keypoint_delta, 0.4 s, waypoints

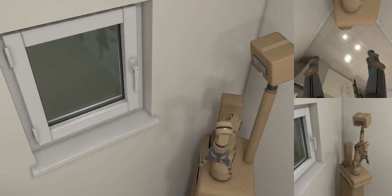R 286 1007 778, 0 100 0, 97 0 -24, 106, tips 0 -63 122, 10 62 123, -10 62 123. Camera 2285, 0 63 78, 100 0 0

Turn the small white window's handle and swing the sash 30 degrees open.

R500436500501500501501500501
